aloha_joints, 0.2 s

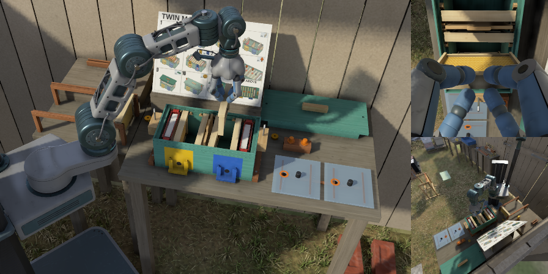R joints 14 7 24 61 3 95 -20, 612 -192 292, 0 1 -100, 100 -8 0, 22, tips 0 -20 157, 20 0 157, 0 21 157, -21 0 157. Torso joints 575. Base. Camera -160 -1023 1223, 45 54 -70, 78 -62 2
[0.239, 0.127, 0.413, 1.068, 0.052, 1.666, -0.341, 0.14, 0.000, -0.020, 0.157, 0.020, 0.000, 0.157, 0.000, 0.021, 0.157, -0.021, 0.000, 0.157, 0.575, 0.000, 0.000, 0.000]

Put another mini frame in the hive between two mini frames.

[0.231, 0.154, 0.417, 1.169, 0.010, 1.553, -0.319, 0.05, 0.000, -0.008, 0.151, -0.001, 0.000, 0.146, 0.000, -0.001, 0.145, -0.002, 0.000, 0.147, 0.575, 0.000, 0.000, 0.000]
